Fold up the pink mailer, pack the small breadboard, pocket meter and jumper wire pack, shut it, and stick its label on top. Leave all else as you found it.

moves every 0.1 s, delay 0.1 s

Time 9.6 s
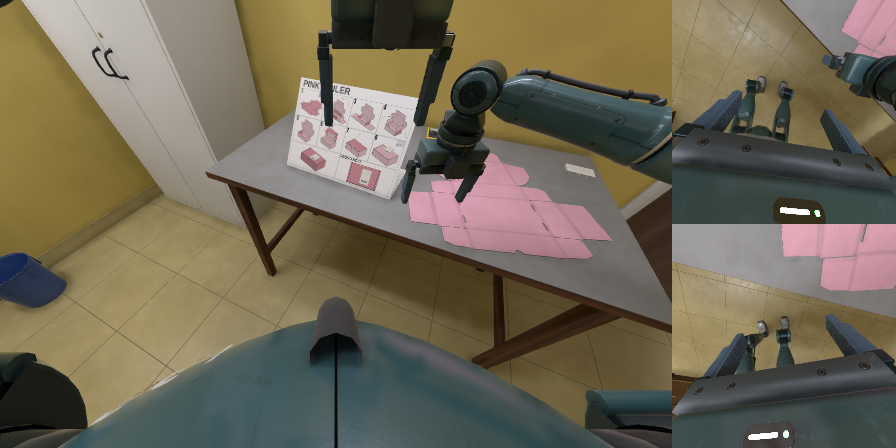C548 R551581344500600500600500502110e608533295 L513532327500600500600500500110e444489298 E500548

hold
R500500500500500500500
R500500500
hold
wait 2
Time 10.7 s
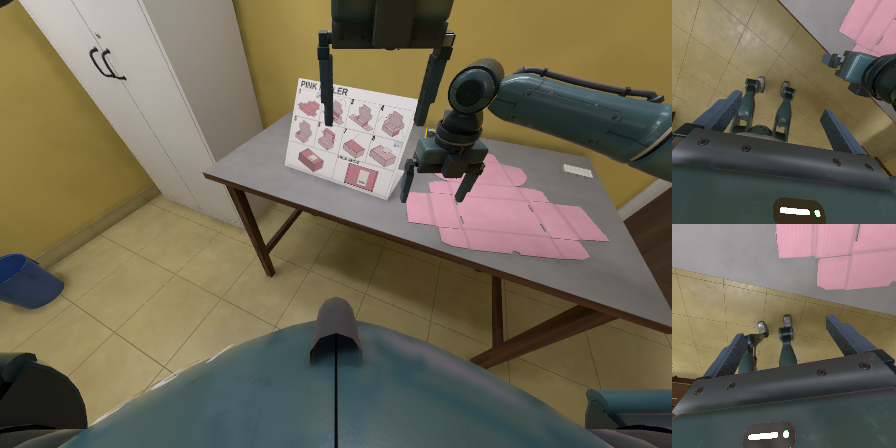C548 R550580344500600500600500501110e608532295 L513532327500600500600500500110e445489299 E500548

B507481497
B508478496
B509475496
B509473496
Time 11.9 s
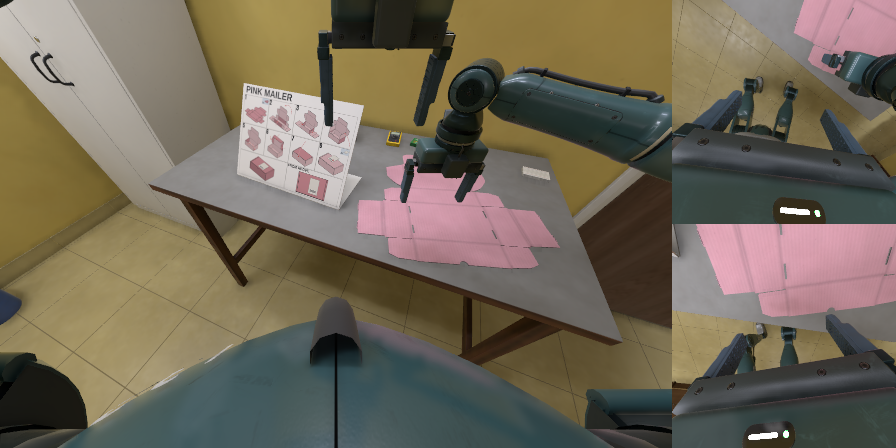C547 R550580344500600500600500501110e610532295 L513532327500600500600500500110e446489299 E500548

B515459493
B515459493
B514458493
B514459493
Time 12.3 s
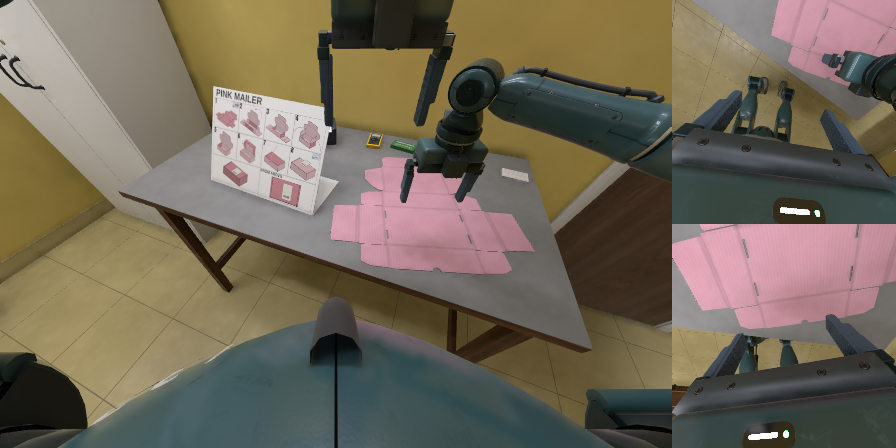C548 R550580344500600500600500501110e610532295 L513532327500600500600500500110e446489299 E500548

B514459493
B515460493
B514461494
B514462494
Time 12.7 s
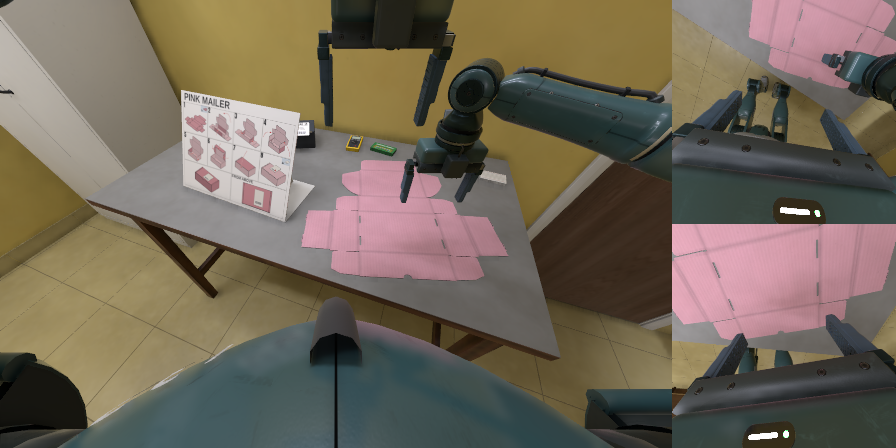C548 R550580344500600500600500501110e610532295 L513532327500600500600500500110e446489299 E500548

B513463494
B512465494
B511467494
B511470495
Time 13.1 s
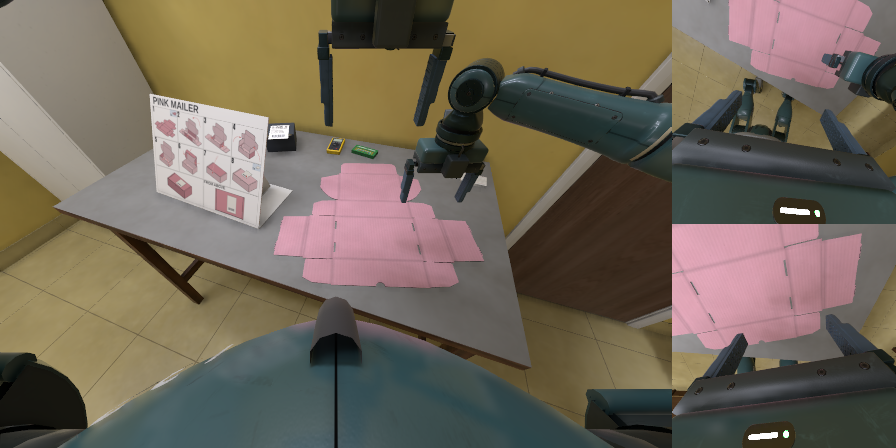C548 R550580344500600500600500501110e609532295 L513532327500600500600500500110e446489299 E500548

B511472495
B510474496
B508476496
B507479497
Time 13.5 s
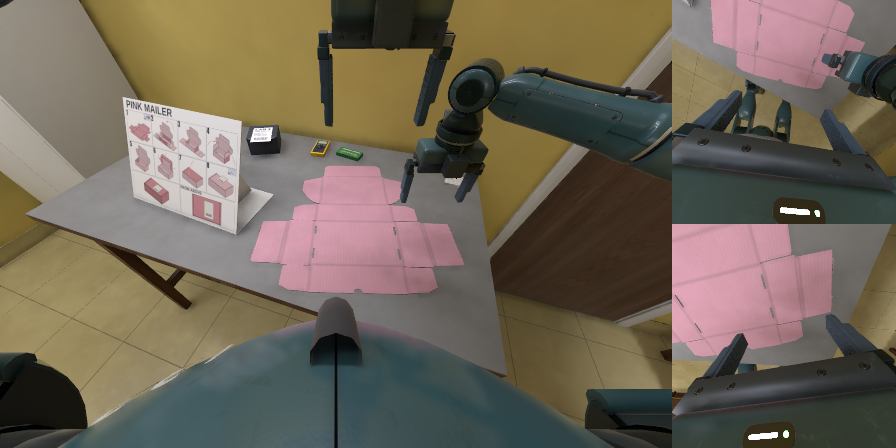C548 R550580344500600500600500501110e609532295 L513532327500600500600500500110e445489299 E500548

B506482497
B506485497
B504488498
B503491499
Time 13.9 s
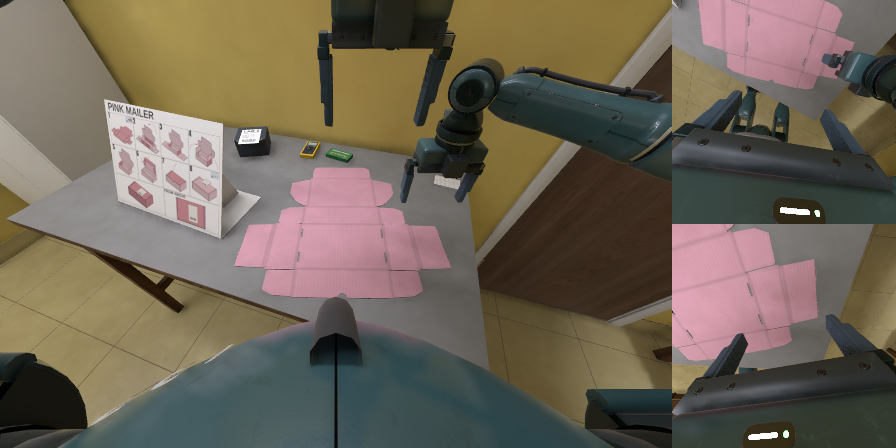C548 R550580344500600500600500501110e608532295 L513532327500600500600500500110e444489298 E500548

B502495499
hold
hold
hold
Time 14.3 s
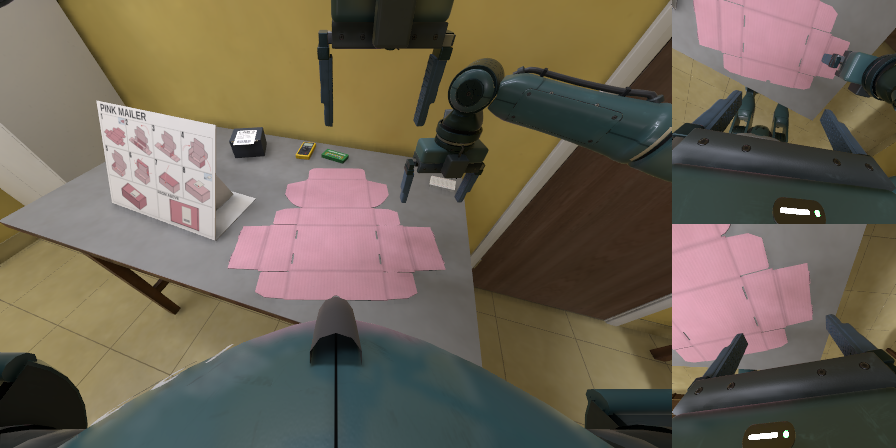C548 R550580344500600500600500501110e607532295 L513532327500600500600500500110e444489298 E500548

hold
hold
hold
hold
R500501501500500500460 L514503492494493487460
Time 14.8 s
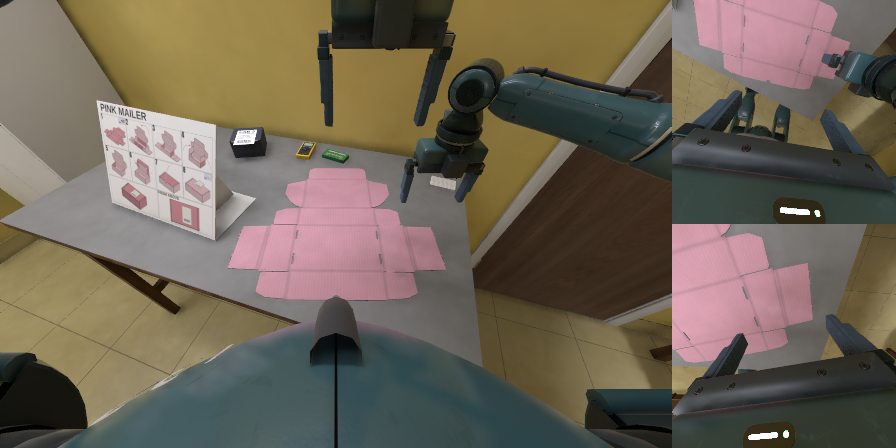C548 R550580344500600500600500501110e608532295 L513532327500600500600500500110e444489298 E500548

R500502501500500500460 L527504484487485474460
R500503502500500500460 L533499480480478468460
R500503502500500500467 L533490481476476467500
R500503502 L531480484473475468500e469523509
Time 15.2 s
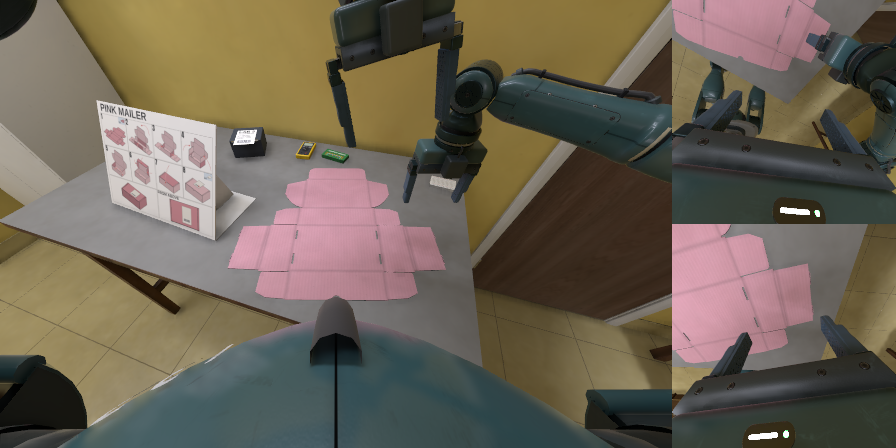C548 R550581344500600500600500501088e608533295 L523532321536592485592469525107e433498303 E500548

R500502502 L527472489470474469466e470522506
R500502502 L521465495468474472500
R500503502 L516462502466475474500
R500503502 L510460509464476475500
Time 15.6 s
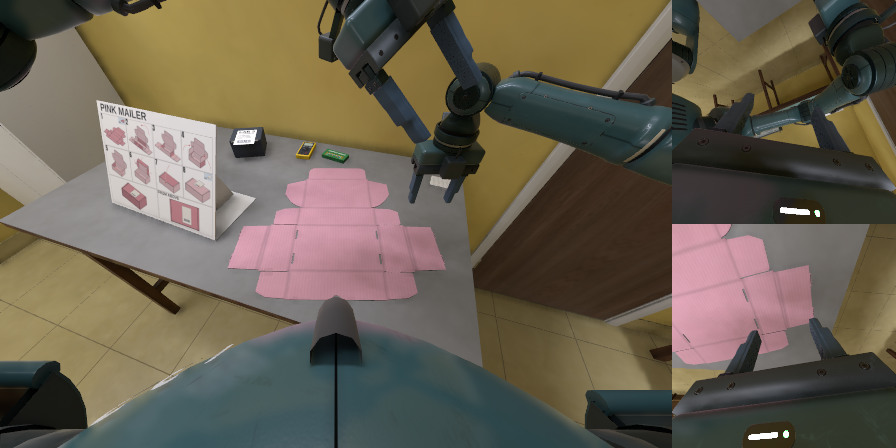C548 R550582345500600500600500501068e607533296 L533520317576559473557458570071e422506305 E500548

R500503502 L504460516463477476500
R500503502 L498459523462478477500
R500503502 L493461529461479479500
R500503502500501500500 L488466534460481480500
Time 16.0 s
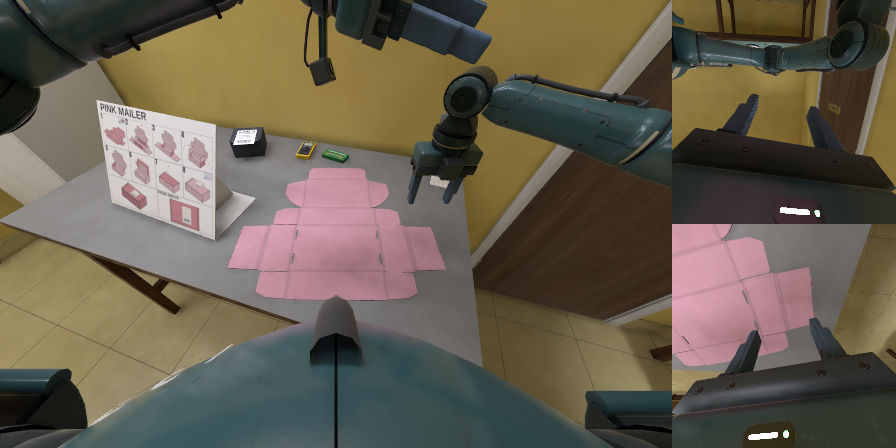C548 R550583346500600500600500501068e607534296 L535504325597517482519492598068e413515305 E500548

R500503502 L483471539460482480500e484515497
R500503502 L479479545460482481500
R500502502 L475486549459481482500
R500502502 L471496553459481483500
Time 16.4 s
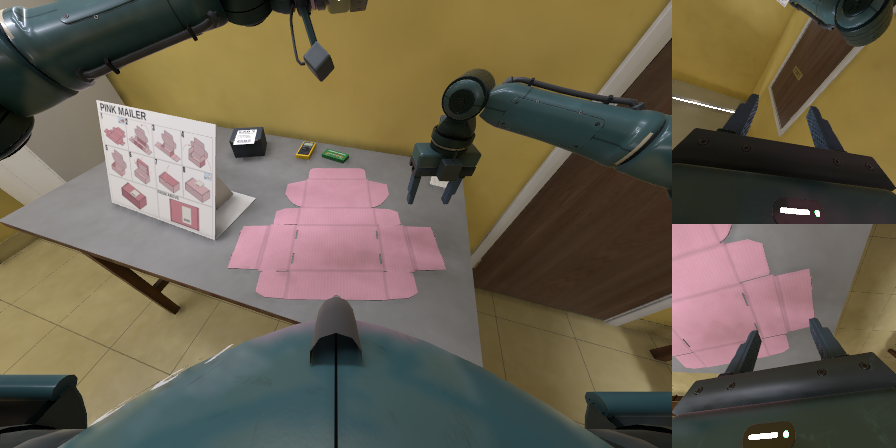C548 R550584347500600500600500500068e606534296 L527492342599486509499546589068e407520304 E500548

R500502502 L467506555459481484500
R500503502 L464514556459480484500
R500503502 L462520554459480483500
R500502501 L459528550460480483500
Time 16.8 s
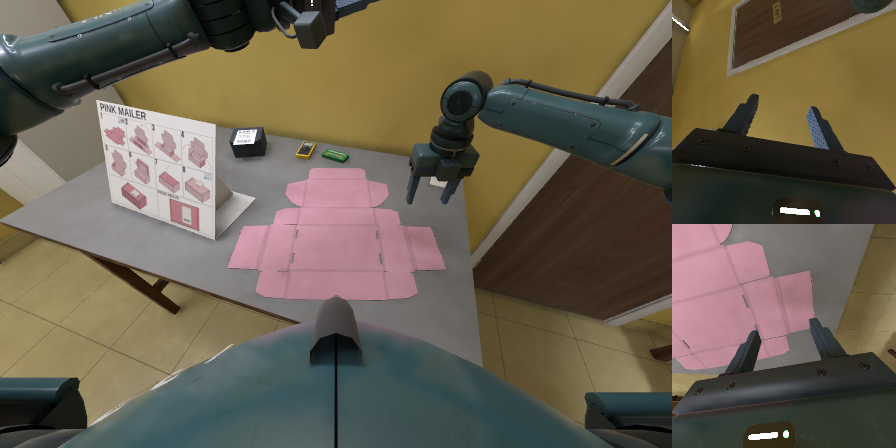C548 R550585348500600500600500500068e606535297 L513496365586480546496589545068e402522301 E500548

R500502501 L457536547460479483500
R500502501 L456542541460479483500
R500502501 L456547536460478482500
R500502502 L457553529461477482500
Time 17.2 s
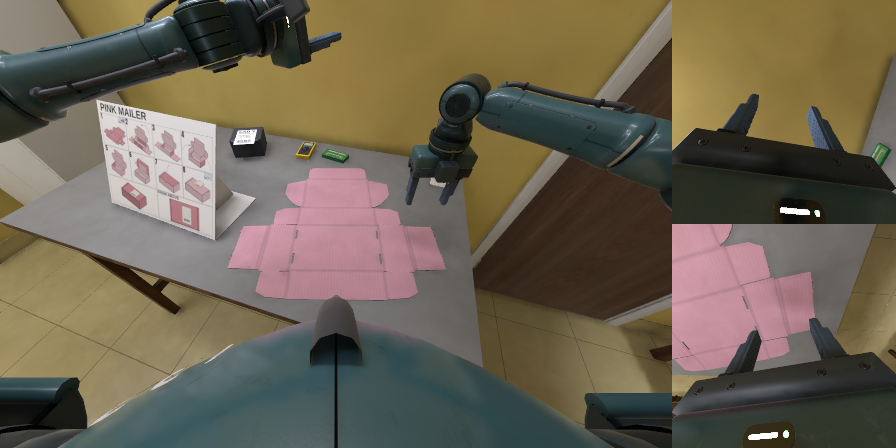C548 R550586348500600500600500500068e606535297 L495511383565497576516598490068e398523299 E500548

L457558522462477483500
R500501501 L458562513462476483500
R500501501 L459563505462475484500
R500502501 L462565495462474485500
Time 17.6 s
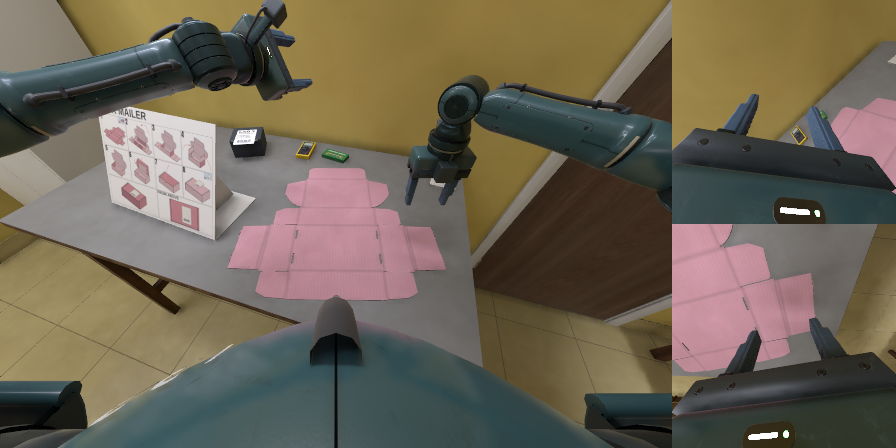C548 R550587349500600500600500500068e605535297 L477536391540531587549572452068e396528298 E500548

R501502501 L464566487462473486500e499506500
R500502501 L467565478462473487500e498505499
R500501501 L469562470462472489500
R500501501 L472558460462471491500
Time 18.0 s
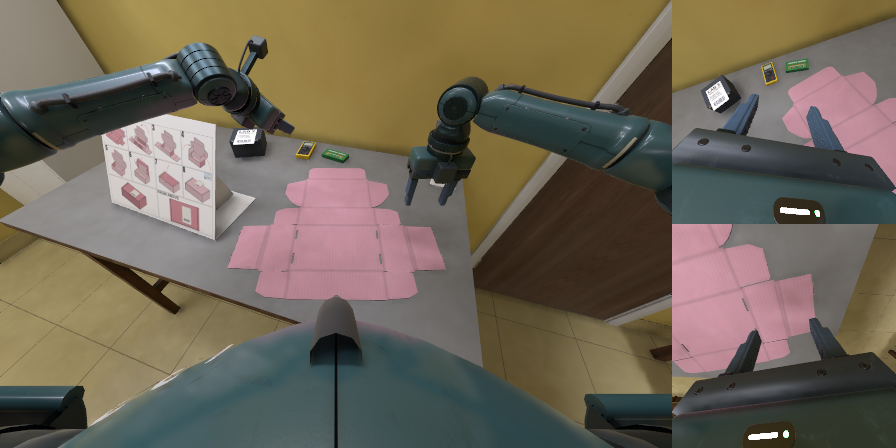C548 R550588349500600500600500500068e605535297 L463563385519569570580530449068e395531298 E500548

R500502501 L476553453462471494500
R500502501 L479546446462471496500
R500501501e500500499 L482538443462472498500e502504501
R500501501e499500502 L486526449468477501500
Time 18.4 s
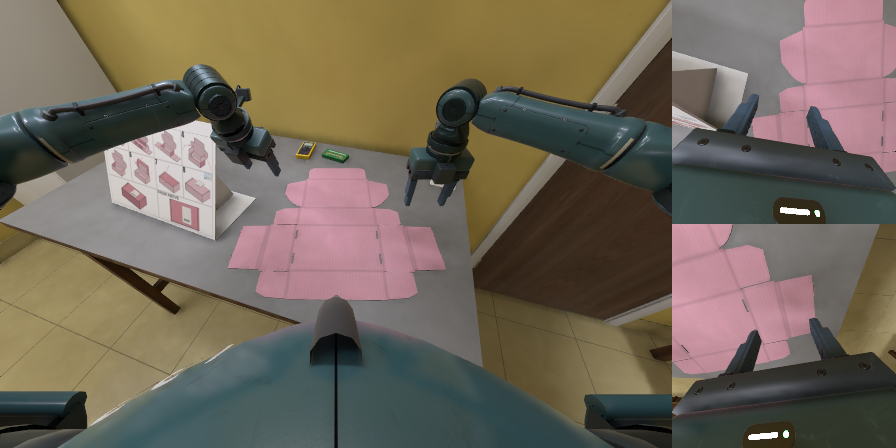C548 R550588350500600500600500500068e605536297 L453584364504596528598502479068e394535298 E500548

Re498498501 L491515462476484502500
L496507479487492501500
L498503493
L500500499499500500500
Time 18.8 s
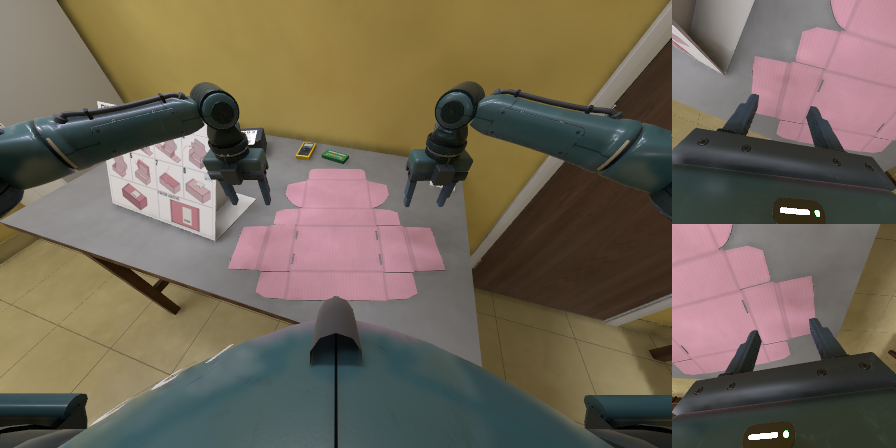C548 R550589350500600500600500500068e605536297 L449591351500600500600500499068e395535298 E500548

hold
hold
hold
R500513510500501498460 L500514510500500502460
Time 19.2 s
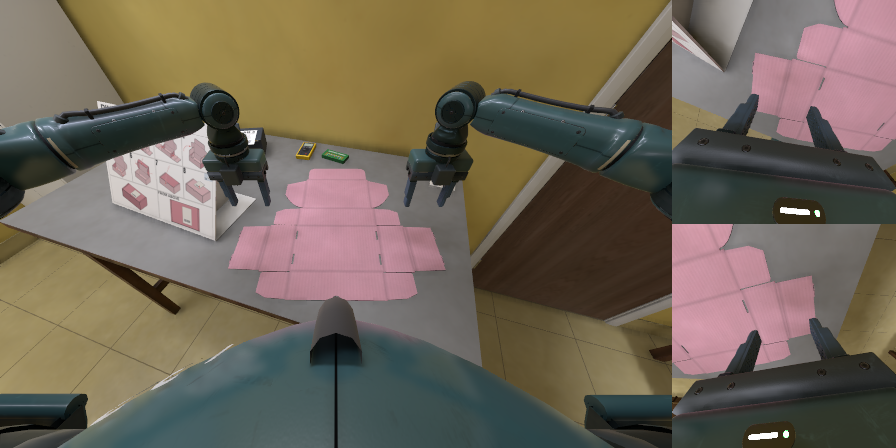C548 R550589350500600500600500500068e605536297 L449591351500600500600500499068e395535298 E500548

R500527521500501497460 L499528520500500503460
R500540529499500496460 L499540528500500504460
R500543532500500496460 L499544532501500504460
R500546530500500496460 L500547530501501504460
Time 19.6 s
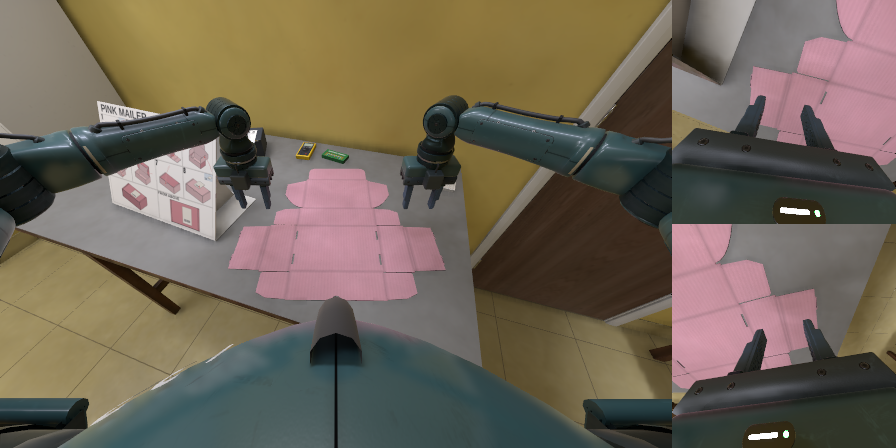C548 R550601359504600499600496499043e596542303 L449603359496600499600504499041e403542304 E500548

R500546527501500497461 L500547527501501503463
R500541519501500498500 L500542519501500503500
R501532511501500498500e484511506 L499533512
R501521505e490507503 L500522505e509508503
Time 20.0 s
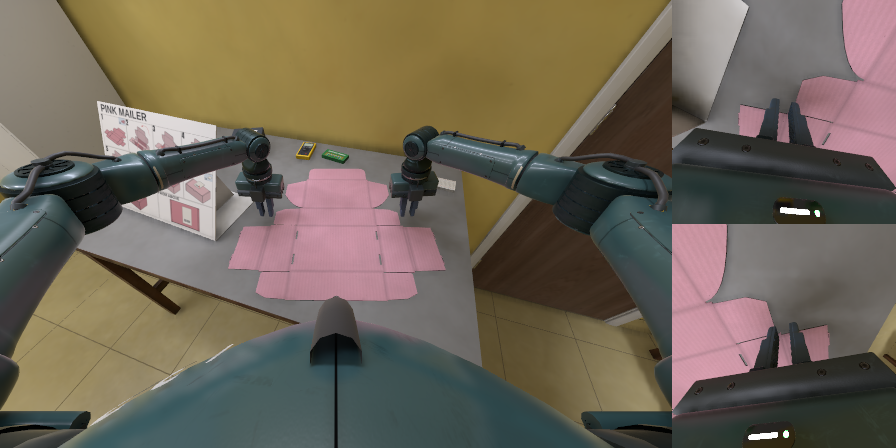C548 R551618368508600499600492499007e586550307 L449621368491600499600509499005e414550307 E500548

R500513502 L500514502
R499507501
L500509500
hold
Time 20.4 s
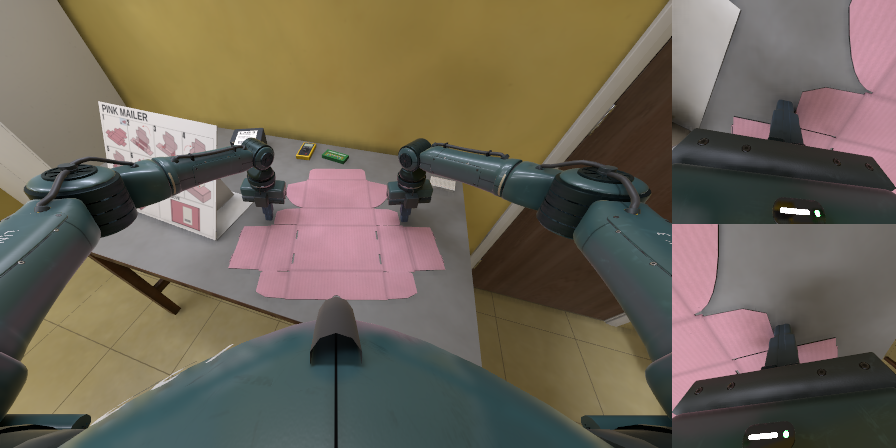C547 R551623370509600500600491499000e585551308 L449623370491600500600509499000e415550309 E500548

hold
R499503502
R498503502 L499509500
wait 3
R498504502500499501500
R498505502 L499508499
hold
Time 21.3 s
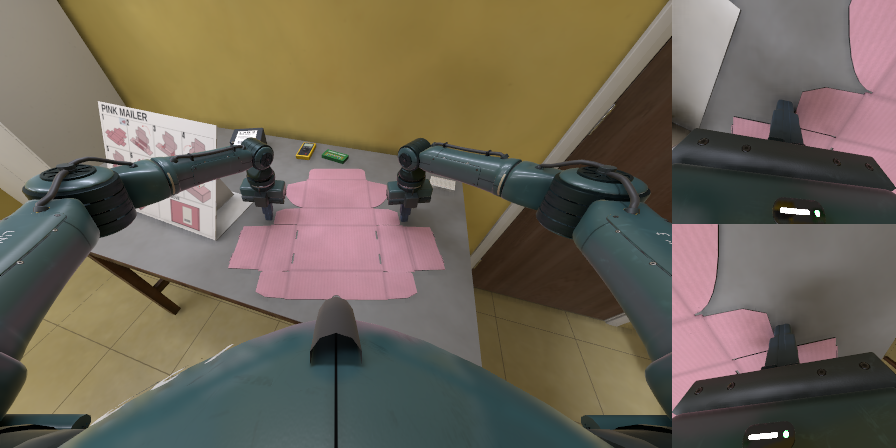C547 R550623370509600500600491499000e585551308 L449623370491600501600509499000e414550308 E500548

hold
hold
R496503503 L502504500
R493501503 L505501499
R490501503500500500500 L509500499
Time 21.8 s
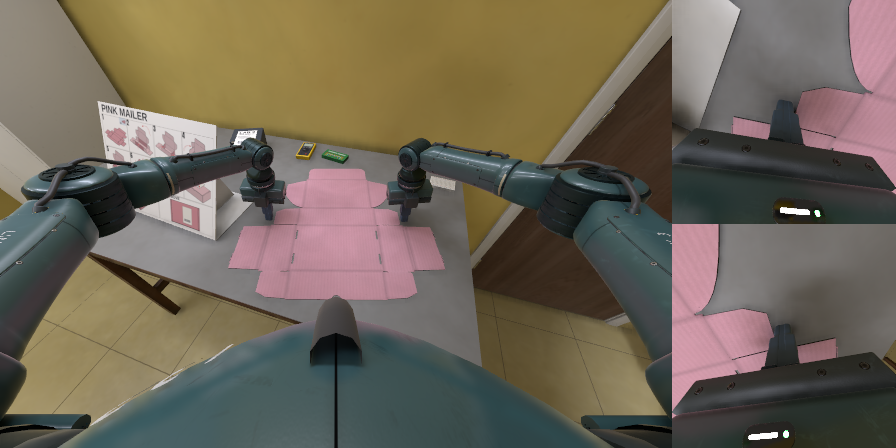C547 R550622370509600500600491499000e584551308 L449623370491600500600509499000e415550308 E500548

R490500501 L511500500
R493497500500500501500 L507496500
R493492500 L506491500500500498500
R492484500500500504500 L508484500500500496500
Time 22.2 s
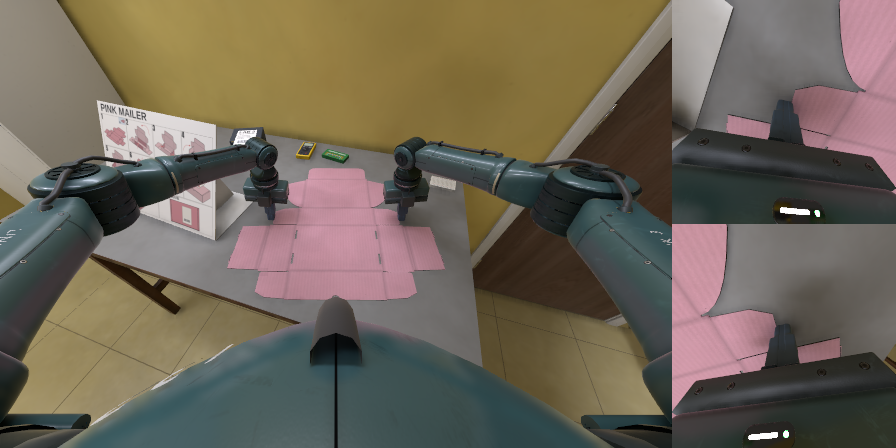C548 R548622370510600500600490499000e583550308 L451622369490600500600510499000e415549308 E500548

R489479500500500507500 L511480500500500494500
R484477500500499508500 L516477499500501493500
R484479500500499507500 L516479499500501493500
R496492500500499503500 L504492500500501496500
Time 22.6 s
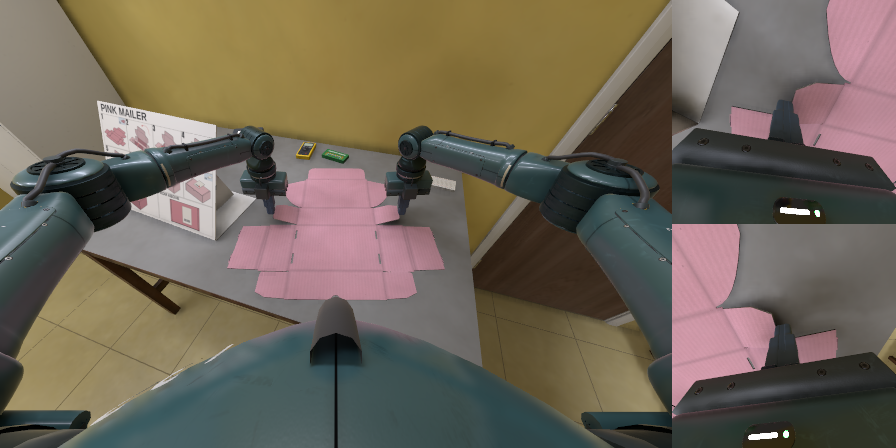C547 R546613370504600500600496499000e585547308 L453614370496600500600504500000e413546308 E500548

R512510499500500500500 L488510500500500499500
R516525499500500504500e512509493 L485524500500500496500
R508528500500500510500 L492528500500500491500
R498520500500500509500 L502520500500500492500
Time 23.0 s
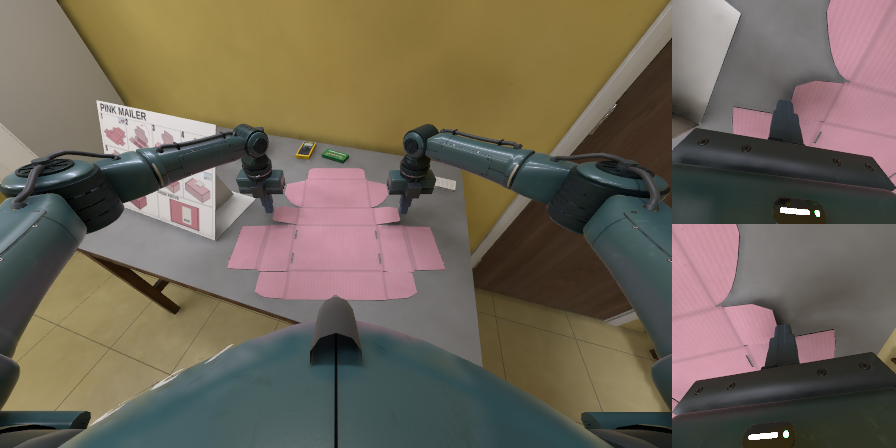C548 R549618370499600500600501499000e588550306 L450619369501600500600499499000e410551306 E500548

R491508500 L508508500500500496500
R489493500500500504500 L511492500500500496500e500495501
R486482500500500506500 L514482499500500493500
R478476500500500509500 L522476500500500491500
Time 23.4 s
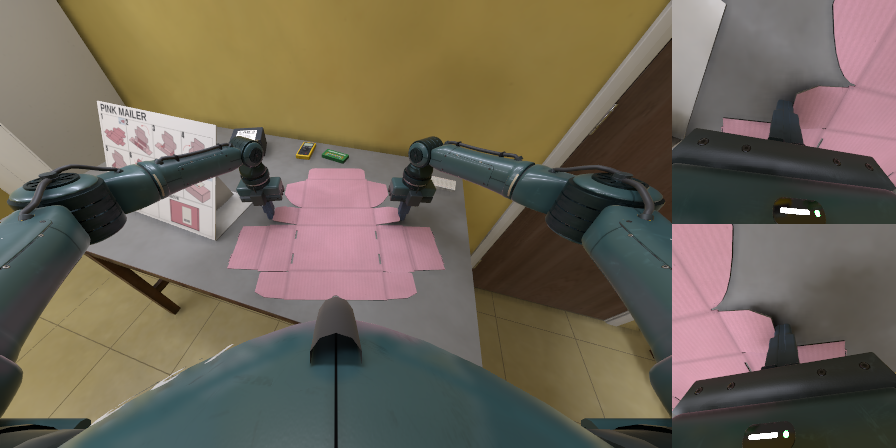C548 R547619370491600500600509499000e589551306 L452620369509600500600491499000e409550306 E500548

R470475500500500510500 L529476500500500490500
R461482500500500512500 L539481500500501489500
R456491501500500512500 L544490500500501488500
R456501501500500511500e485506504 L544501499500500488500
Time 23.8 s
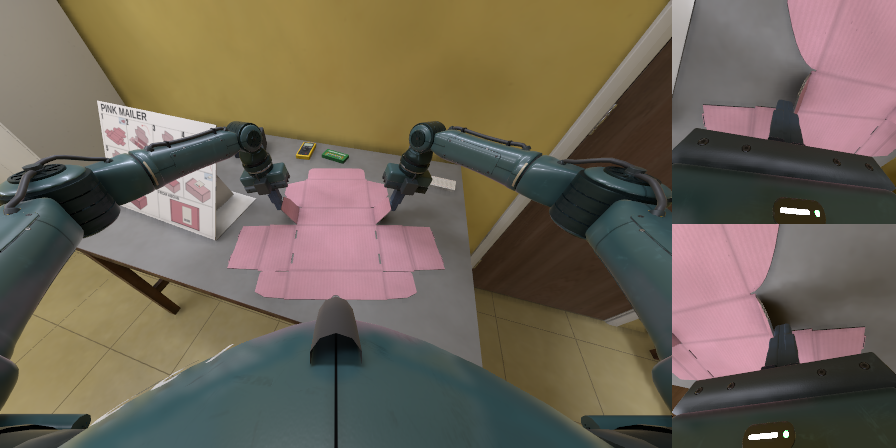C548 R535611370476597500597524499000e587551307 L464611369523597500597477499000e412550307 E500548

R459511500501500509500e483509505 L541512499500500490500
R467524500500500506500 L533525500
R476531500 L524530500500500498500
R487522500 L513522500
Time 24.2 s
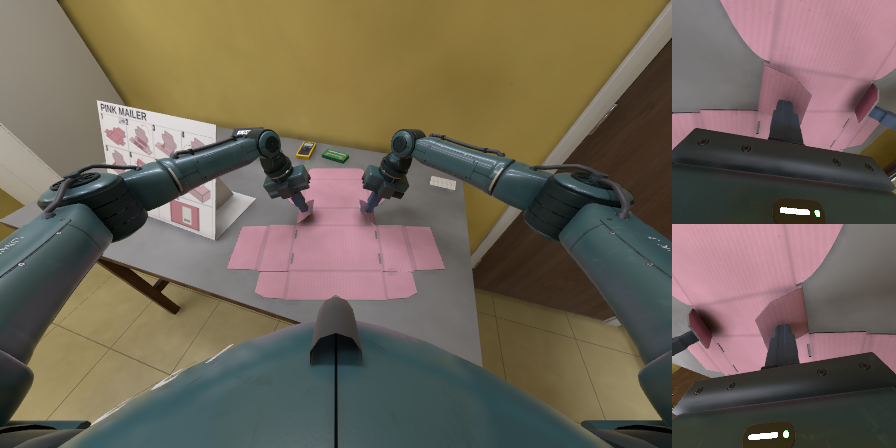C548 R519617370466594500594534499000e579556308 L480617369534594500594466499000e420556308 E500548

R498506500501500499500 L502506500
R512485500501500496500 L488485500500500504500e492486501
R527468499500500492500 L473467499500500509500
R541454493500500487500 L460454493500500513500
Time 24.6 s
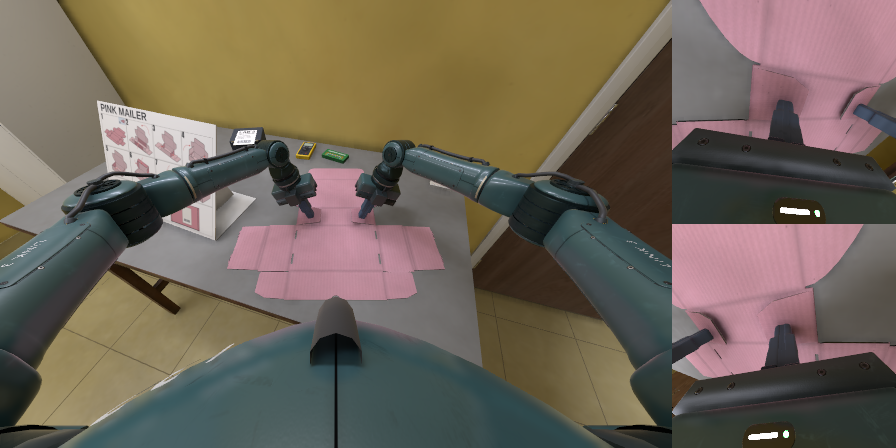C548 R521616370470595501595530499000e582553308 L479617369530595500595470499000e417552308 E500548

R546456483500500484500e531467493 L454456483500500515500
R545475464499500484500e539476485 L454476464500500516500
R540498446499500484500e543488478 L459499446499500516500
R532514434499500486500e542497474 L468515434499500513500
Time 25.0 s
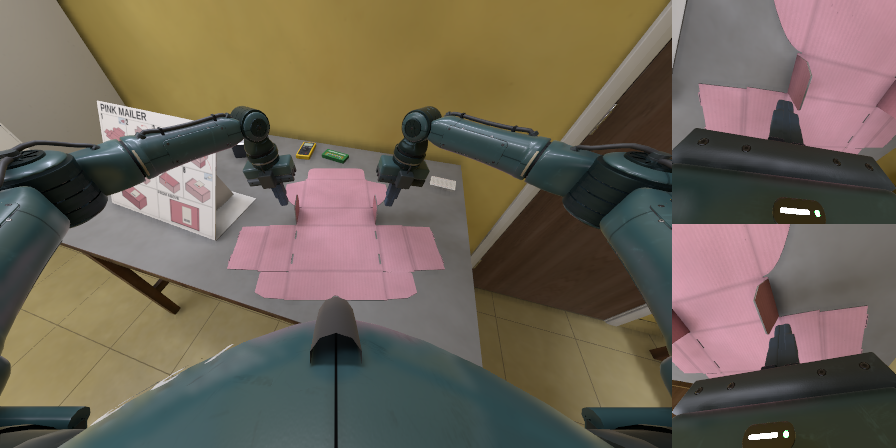C548 R538603359490600500600510499000e597544302 L460604359510600500600490499000e401543302 E500548

R524518431500500489500e538500473 L475519431499500511500
R517520429499500492500e532503474 L481521428499500508500
R513522430499500494500e524507477 L486523430499500506500
R509528442499500495500e517510482 L491528442499500505500
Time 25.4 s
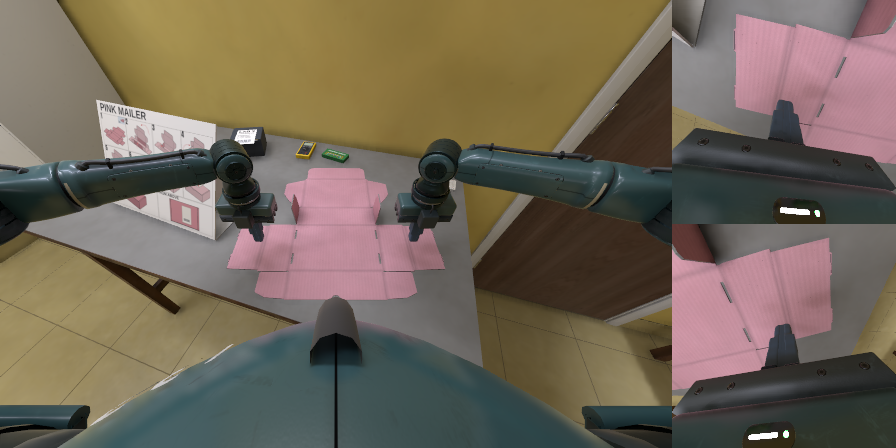C548 R548610331505600501600495499000e610544292 L451611331495600501600505499000e388544291 E500548

R506533457499500497500 L494533457
R503529477 L496529477499500502500
R502520491 L498521491
R500510498 L500510498
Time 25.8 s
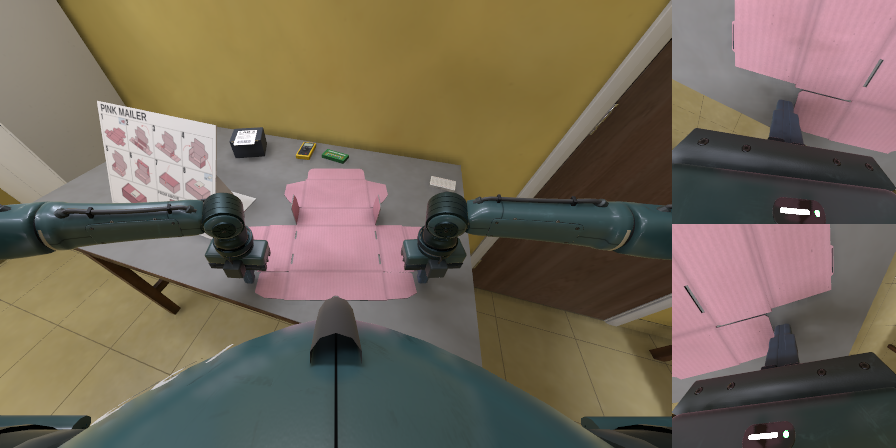C548 R550622316508600500600492499000e613549288 L448623316491600500600509499000e386549288 E500548

hold
hold
R496502497 L502503497
R492501495500501499500 L504501496
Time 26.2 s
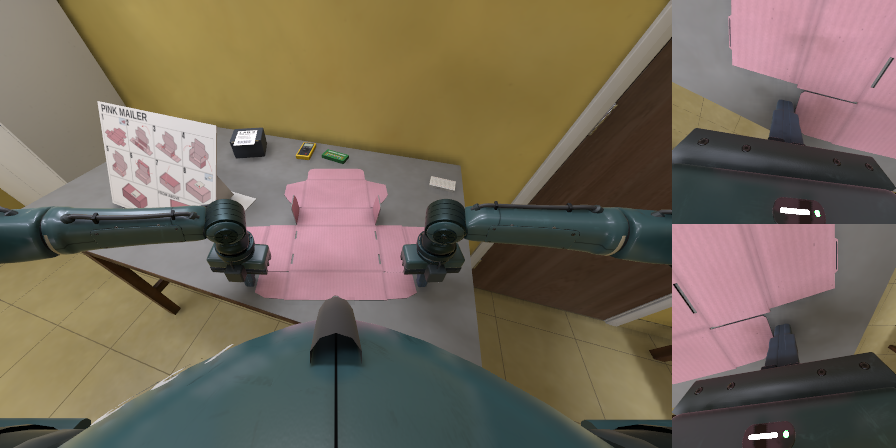C547 R550623316509600500600491499000e613550288 L448623316491600501600509499000e385549288 E500548

R488501495 L507500495
R489500497 L509500496
R492497499499500501500 L506496499500500499500
R493492500499500503500 L506491500500500498500
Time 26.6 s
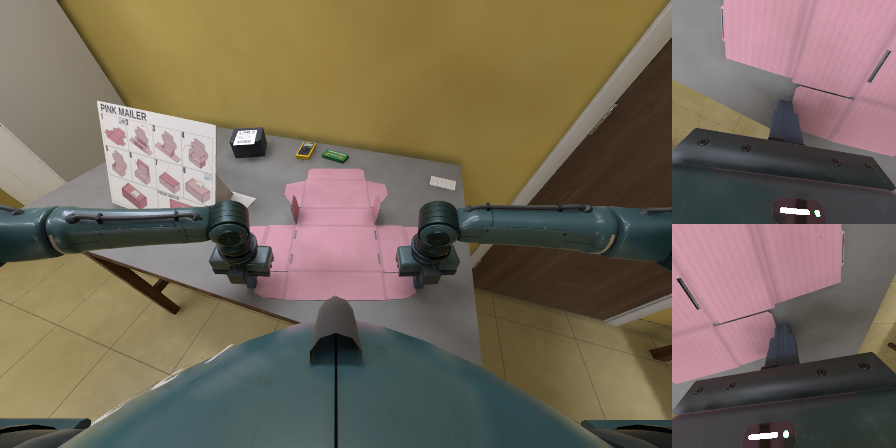C548 R547623314510599500599490498000e611550290 L450623314490600500600510499000e387549289 E500548

R492485500500500505500 L507484501500500496500
R489479500501499507500 L511480500500500493500
R484477500500499508500 L516477500500500492500
R485479501500500507500 L516479500500500493500e498489501
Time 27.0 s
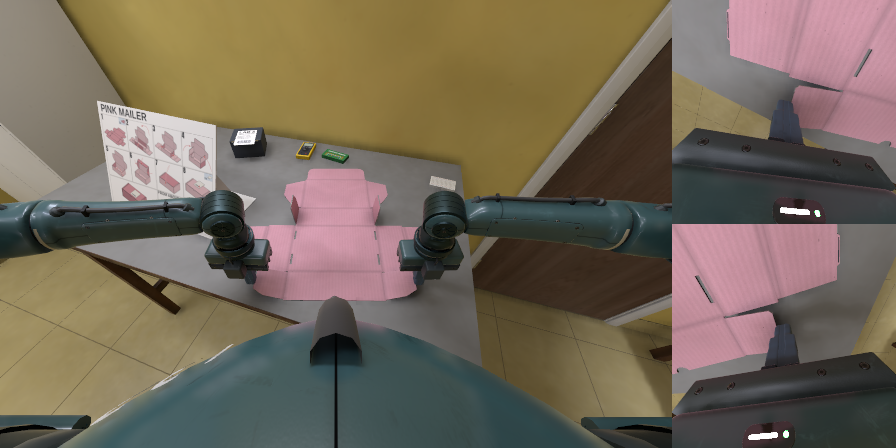C547 R545615314505600500600495498000e612548289 L451615314495600500600505500000e385547288 E500548

R498493500500500503500 L503492500500501496500e497495497
R512509500 L488510500500501499500e491500490
R515523500500500505500 L485524501500500495500e487507483
R508528500500500510500 L492528500500500490500
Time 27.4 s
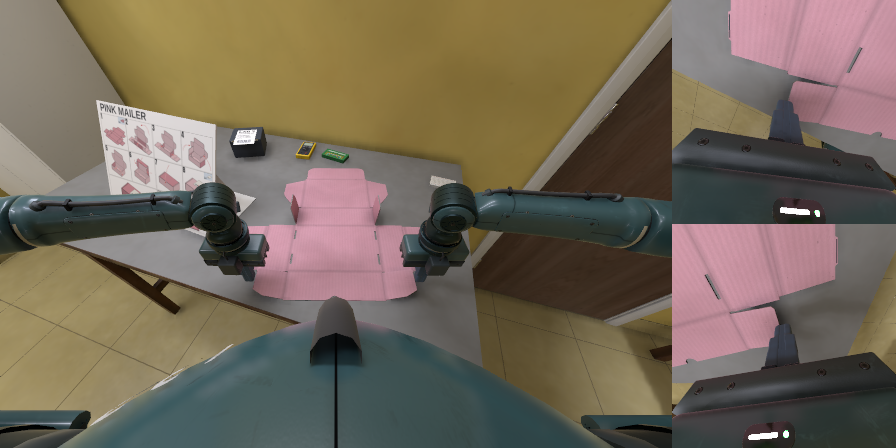C548 R548617314500600500600500498000e616548285 L449617314500600500600500499000e382546285 E500548

R498521500500500508500 L502520500500500492500
R491508500500500504500 L508507501501500496500
R488493501501500504500e499495503 L511492501501500496500
R486482500501500506500 L514482500500500494500
